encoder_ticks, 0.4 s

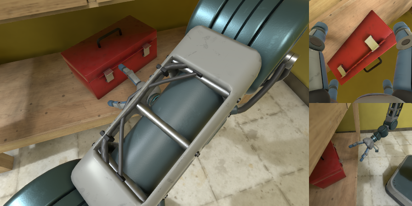R joints -8 23 62 125 -61 -11 -93, 574 228 394, 34 79 -50, 20 46 87, 160, tips 0 -94 157, 94 0 157, 0 94 157, -94 0 157. Torso joints 173. Camera 281 -37 893, 47 28 -84, 47 -88 -3
1955,2314,2756,3473,1357,1926,995,160,0,-94,157,94,0,157,0,94,157,-94,0,157,173

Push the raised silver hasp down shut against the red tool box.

done
